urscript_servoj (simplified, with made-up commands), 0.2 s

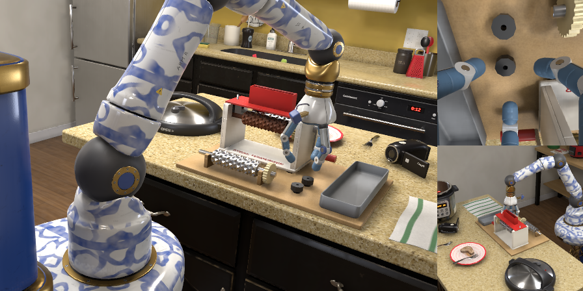R joints 19 23 -4 93 2 65 -77, 496 -180 79, 0 0 -100, 60 80 0, 54, tips 0 -36 147, 30 17 147, -30 17 147. Torso joints 494. Base. Camera -429 -481 438, 81 47 -34, 53 -85 8
servoj([0.3390, 0.3960, -0.0672, 1.6184, 0.0283, 1.1272, -1.3403])
rq_move(158)
set_thumb([0.000, -0.036, 0.147])
set_index([0.030, 0.017, 0.147])
set_middle([-0.030, 0.017, 0.147])
set_torso([0.494])
set_base([0.000, 0.000, 0.0000])

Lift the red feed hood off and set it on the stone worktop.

servoj([0.2937, 0.3364, -0.0902, 1.5738, 0.0310, 1.2316, -1.1593])
rq_move(116)
set_thumb([0.000, -0.047, 0.147])
set_index([0.041, 0.023, 0.147])
set_middle([-0.041, 0.024, 0.147])
set_base([0.000, 0.000, -0.0001])
